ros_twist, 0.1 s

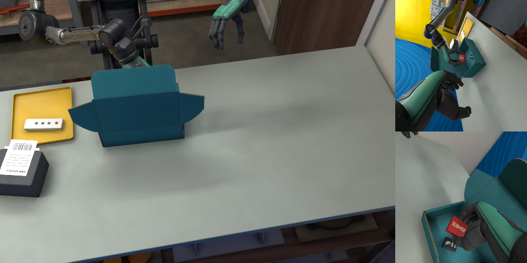R 536 82 914, -4 5 -100, 81 58 -1, 38, tips 15 19 124, 21 71 126, 4 71 126, -13 71 121, -27 67 109. L 461 325 1012, 53 11 -84, -19 98 1, 54, tips 15 -12 125, 21 -82 125, 4 -82 125, -13 -83 122, -28 -85 109. Base. Camera 1354 64 1885, -56 11 -82, 18 98 1

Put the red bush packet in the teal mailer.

right_twist: {linear: {x: 0.018, y: 0.037, z: -0.213}, angular: {x: 0.00, y: -0.01, z: -0.09}}
right_gripper: {position: 0.022}
right_thumb: {thumb_x: 0.000, thumb_y: 0.000, thumb_z: 0.000}
right_index: {index_x: 0.000, index_y: 0.000, index_z: 0.000}
right_middle: {middle_x: 0.000, middle_y: 0.000, middle_z: 0.000}
right_ring: {ring_x: 0.000, ring_y: 0.000, ring_z: 0.000}
right_little: {little_x: 0.000, little_y: 0.000, little_z: 0.000}
left_twist: {linear: {x: 0.000, y: 0.000, z: 0.000}, angular: {x: 0.00, y: 0.00, z: 0.00}}
left_gripper: {position: 0.054}
left_thumb: {thumb_x: 0.000, thumb_y: 0.000, thumb_z: 0.000}
left_index: {index_x: 0.000, index_y: 0.000, index_z: 0.000}
left_middle: {middle_x: 0.000, middle_y: 0.000, middle_z: 0.000}
left_ring: {ring_x: 0.000, ring_y: 0.000, ring_z: 0.000}
left_little: {little_x: 0.000, little_y: 0.000, little_z: 0.000}
cmd_vel: {linear: {x: 0.000, y: 0.000}, angular: {z: 0.00}}
